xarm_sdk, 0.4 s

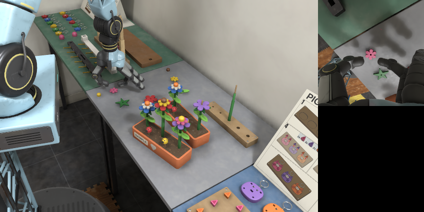R 371 356 36, 0 0 -100, 97 -22 0, 34, tips 0 -30 157, 30 121 160, 0 28 160, -30 124 157. Camera 276 -736 794, 21 75 -63, 97 -25 2
arm.set_servo_cartesian([370.6, 355.6, 35.7, -179.8, 0.2, 77.0])
arm.set_gripper_position(191)
arm.move_thumb(0.0, -29.9, 157.5)
arm.move_index(30.3, 121.5, 159.9)
arm.move_middle(0.0, 27.5, 160.1)
arm.move_ring(-30.3, 124.2, 157.3)

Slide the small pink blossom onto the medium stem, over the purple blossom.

arm.set_servo_cartesian([371.4, 357.2, 13.7, -179.8, 0.1, 76.5])
arm.set_gripper_position(186)
arm.move_thumb(0.0, -29.3, 156.9)
arm.move_index(30.3, 125.7, 155.7)
arm.move_middle(0.0, 26.7, 160.2)
arm.move_ring(-30.3, 124.3, 157.2)
